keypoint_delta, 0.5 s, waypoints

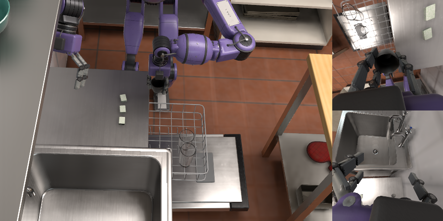R -259 1128 842, -14 71 -69, -98 0 20, 128. L 81 1515 1148, -1 100 -1, -100 -1 0, 52. Camera 2314, 7 83 56, 100 -8 0

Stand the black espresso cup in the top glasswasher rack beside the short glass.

R500500500499500500500500500 L606554508512500501493499501
